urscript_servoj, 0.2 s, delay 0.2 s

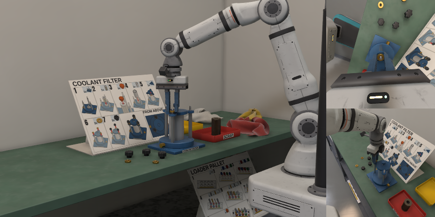R joints -29 13 102 0 65 89, 473 233 162, -1 0 -100, 86 50 -1, 20. Torso joints 415. Camera -603 1277 401, 72 -67 -16, -68 -73 -1
servoj([-0.5121, 0.2187, 1.7875, 0.0059, 1.1406, 1.5515])
rq_move(209)
set_torso([0.415])

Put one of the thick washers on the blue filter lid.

servoj([-0.5125, 0.2255, 1.7985, 0.0059, 1.1217, 1.5561])
rq_move(220)
